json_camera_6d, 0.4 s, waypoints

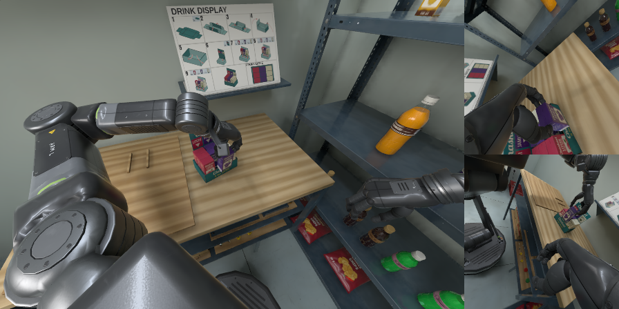R 344 159 400, 2 71 70, -94 -22 25, 31, tips 15 24 124, 24 70 126, 7 70 126, -10 40 66, -22 39 60. L -19 -10 536, -13 57 81, -81 41 -42, 43, tips 16 -17 124, 24 -75 125, 6 -75 125, -10 -42 56, -22 -41 51. Base. Head 35 43. Camera 542, -2 -71 -70
{"right": {"position": [0.344, 0.159, 0.400], "rotation": [-0.336, 0.665, -0.667, -0.942, -0.220, 0.255], "gripper": 0.031, "thumb": [0.015, 0.024, 0.124], "index": [0.024, 0.070, 0.126], "middle": [0.007, 0.070, 0.126], "ring": [-0.010, 0.040, 0.066], "little": [-0.022, 0.039, 0.060]}, "left": {"position": [-0.019, -0.010, 0.536], "rotation": [0.568, 0.716, -0.406, -0.812, 0.408, -0.416], "gripper": 0.043, "thumb": [0.016, -0.017, 0.124], "index": [0.024, -0.075, 0.125], "middle": [0.006, -0.075, 0.125], "ring": [-0.010, -0.042, 0.056], "little": [-0.022, -0.041, 0.051]}, "base": [0.000, 0.000, 0.000], "head": [0.602, 0.754]}

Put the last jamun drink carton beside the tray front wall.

{"right": {"position": [0.344, 0.159, 0.400], "rotation": [-0.336, 0.665, -0.667, -0.942, -0.219, 0.255], "gripper": 0.031, "thumb": [0.015, 0.024, 0.124], "index": [0.023, 0.070, 0.126], "middle": [0.007, 0.070, 0.126], "ring": [-0.010, 0.040, 0.066], "little": [-0.021, 0.039, 0.059]}, "left": {"position": [-0.043, -0.029, 0.563], "rotation": [0.559, 0.719, -0.413, -0.817, 0.394, -0.420], "gripper": 0.030, "thumb": [0.016, -0.031, 0.122], "index": [0.023, -0.068, 0.124], "middle": [0.006, -0.068, 0.123], "ring": [-0.011, -0.042, 0.056], "little": [-0.021, -0.041, 0.051]}, "base": [0.000, 0.000, 0.000], "head": [0.602, 0.754]}
